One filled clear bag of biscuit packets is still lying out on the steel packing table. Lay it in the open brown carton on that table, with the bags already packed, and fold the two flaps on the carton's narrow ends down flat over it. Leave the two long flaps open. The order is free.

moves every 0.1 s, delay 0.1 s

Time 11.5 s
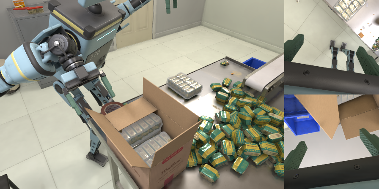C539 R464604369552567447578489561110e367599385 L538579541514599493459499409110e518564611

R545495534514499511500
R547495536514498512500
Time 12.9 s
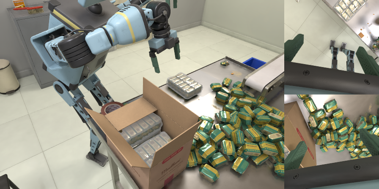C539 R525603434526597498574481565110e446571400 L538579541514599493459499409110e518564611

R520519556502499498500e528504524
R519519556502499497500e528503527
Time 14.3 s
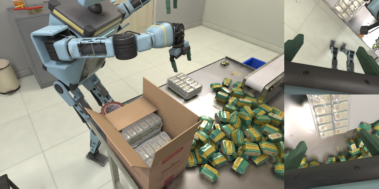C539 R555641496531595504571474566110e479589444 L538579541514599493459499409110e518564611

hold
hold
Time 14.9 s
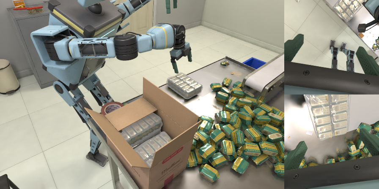C539 R556642497531595504571474566110e480590445 L538579541514599493459499409110e518564611

R503509502
R505517503499498499500
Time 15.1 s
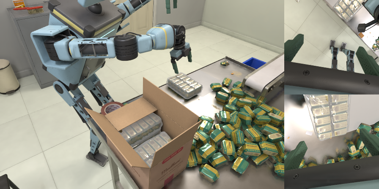C539 R556644497531595504570474566110e480590445 L538579541514599493459499409110e518564611

R507524504499498498500
R508531505499497497500e504514509
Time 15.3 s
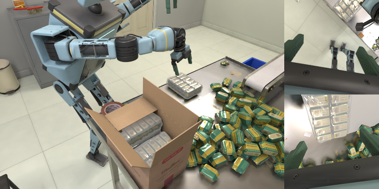C539 R558648498532595504569474568110e480592447 L538579541514599493459499409110e518564611

R510535506499497497500
R509535507499497498500
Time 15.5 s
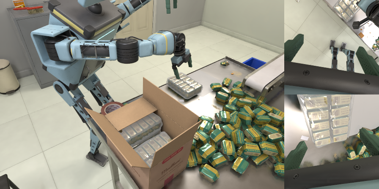C539 R560655499534594504567473569110e481596448 L538579541514599493459499409110e518564611

R507533505499498499500
R506529504
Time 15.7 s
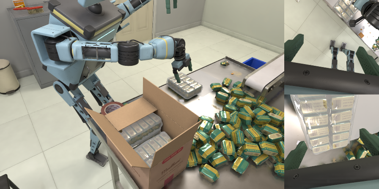C539 R562663500534594504565473571110e481600451 L538579541514599493459499409110e518564611

R504525503500499499500
R503523502
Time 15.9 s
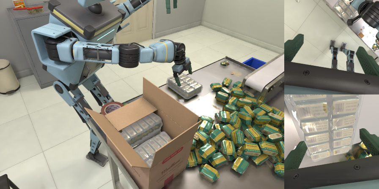C539 R563669501535594504565473571110e482605454 L538579541514599493459499409110e518564611

R503522502
R503520502
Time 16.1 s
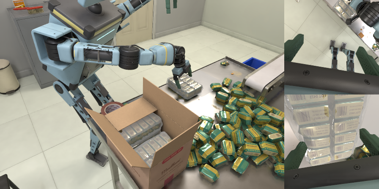C539 R564673501535594504565473571110e482608456 L538579541514599493459499409110e518564611

R502518502
R502514501
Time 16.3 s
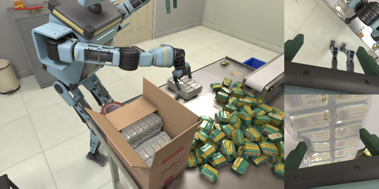C539 R564677502535594504565473571110e481611458 L538579541514599493459499409110e518564611

R501511501501500500490
R500510500501500500490
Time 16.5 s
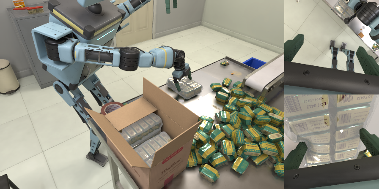C539 R564678502535594503565473571108e481612459 L538579541514599493459499409110e518564611

R500509500501500499490
R500508500501500499490
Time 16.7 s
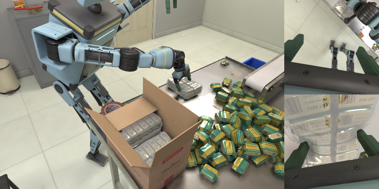C539 R564680502535594503565473572094e481613460 L538579541514599493459499409110e518564611

R499508500501500500490
R499508499501500500490
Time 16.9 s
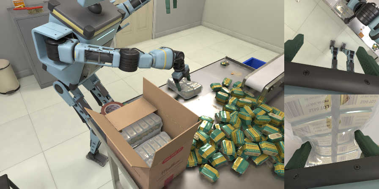C539 R564680502536593503564473572084e481613459 L538579541514599493459499409110e518564611

R499508499501500500490
R499508500501500500490
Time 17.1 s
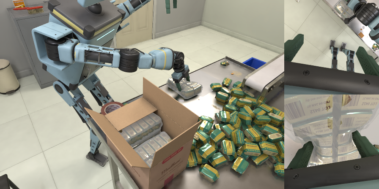C539 R564681501536593504564473572076e481613459 L538579541514599493459499409110e518564611

R500507500501500500490
R500507501501500500490
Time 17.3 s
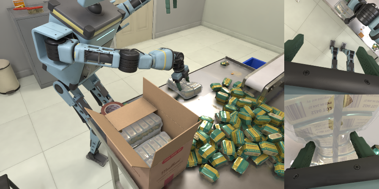C539 R564681501536593504564473572067e481613458 L538579541514599493459499409110e518564611

R500506501501500501490
R500506501501500501490
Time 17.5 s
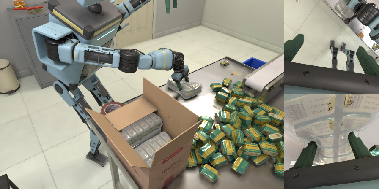C539 R564681501536593504564472572059e481614458 L538579541514599493459499409110e518564611

R500506501501500500490
R500505501500500500490
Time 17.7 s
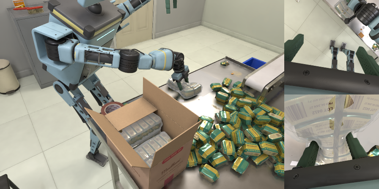C539 R564681501536593504564473572051e481614459 L538579541514599493459499409110e518564611

R500505501500500500490
hold
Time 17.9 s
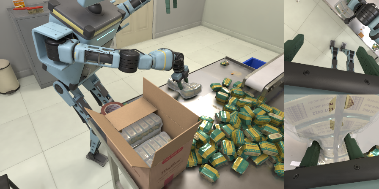C539 R564681501536593503564473572043e481614458 L538579541514599493459499409110e518564611

R500504500501500501496
hold
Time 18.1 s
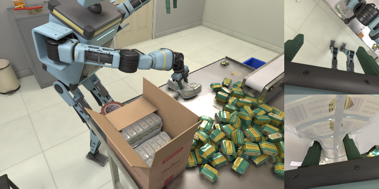C539 R564682501536593503564473572041e481614458 L538579541514599493459499409110e518564611

R499501501
R498496501
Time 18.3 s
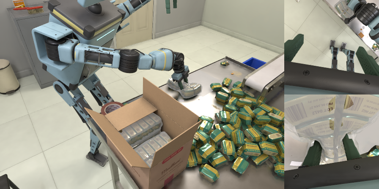C539 R564682501536593504564473572041e481614459 L538579541514599493459499409110e518564611

R498487500501501500497
R497478498
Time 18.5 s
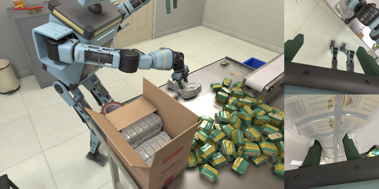C539 R563680501535593504564473572040e481613458 L538579541514599493459499409110e518564611

R495467496501501500497
R493459495501502501500e501473483
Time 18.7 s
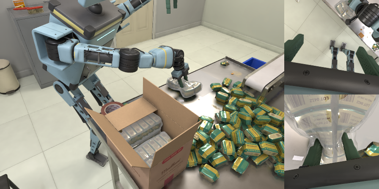C539 R563675501535593504565472571038e481611455 L538579541514599493459499409110e518564611

R491454494501503502497e499470483
R489452492501504502500e498470483
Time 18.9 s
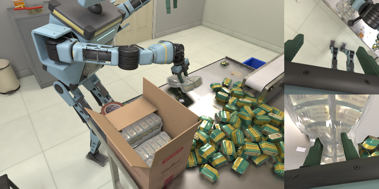C539 R561666500534594504566473570037e481606451 L538579541514599493459499409110e518564611

R487451490502505502497
R485452489502506502500
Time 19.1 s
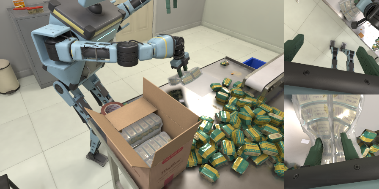C539 R558655498533594504569473567035e481599448 L538579541514599493459499409110e518564611

R483453488502508502497
R482455487501509502500e492473483
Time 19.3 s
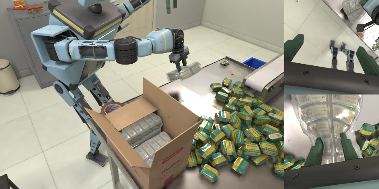C539 R555645495532595504572473563034e480594443 L538579541514599493459499409110e518564611

R483460488501508503497e491474486
R486468491502507502500
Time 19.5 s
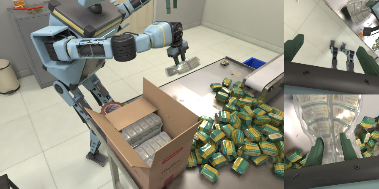C539 R551636492531595502577474558033e478588439 L538579541514599493459499409110e518564611

R491477493501505501497
R494487495500503501500
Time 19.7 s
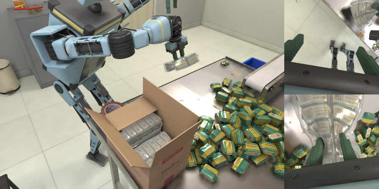C539 R548630490530596502580474554031e476583437 L538579541514599493459499409110e518564611

R498493498500501501497
R499498500
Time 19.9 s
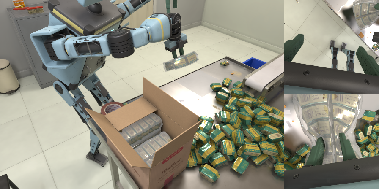C539 R547627490529596502581475553030e476582436 L538579541514599493459499409110e518564611

R499499501500500500497
hold
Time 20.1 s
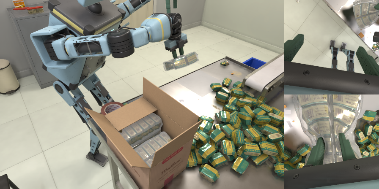C539 R547628490528596502581475553029e476582436 L538579541514599493459499409110e518564611

R500499500500500499497
hold
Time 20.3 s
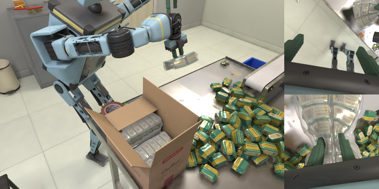C539 R547627490529596502581475553028e476582436 L538579541514599493459499409110e518564611

R500499499500500500497
hold
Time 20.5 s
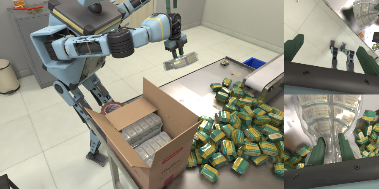C539 R547628490529596502581475553027e476582435 L538579541514599493459499409110e518564611

R500499500500500500497
hold
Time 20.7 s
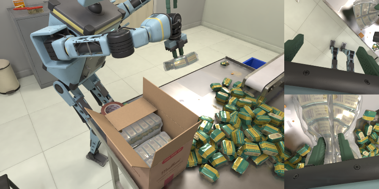C539 R547628489529596502581475553026e476582435 L538579541514599493459499409110e518564611

R500499501500500500497
hold
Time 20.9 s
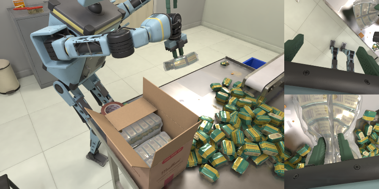C539 R547628489529596502581475553025e476582436 L538579541514599493459499409110e518564611

R499498500500500499497
hold
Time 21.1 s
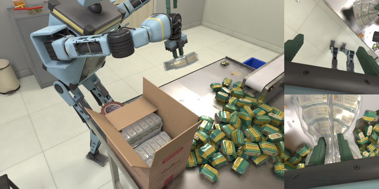C539 R547628490528596502581475553025e476582436 L538579541514599493459499409110e518564611

R500498500500500500497
hold
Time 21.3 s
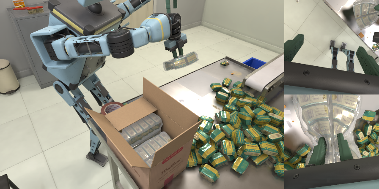C539 R547628490529596502581474553024e476582435 L538579541514599493459499409110e518564611

R500499500500500500497
hold
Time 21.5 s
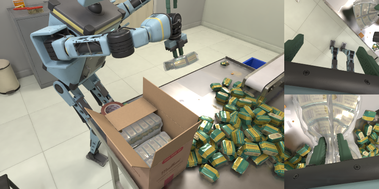C539 R547628490529596502581475553023e476582436 L538579541514599493459499409110e518564611

R499499500500500500497
hold
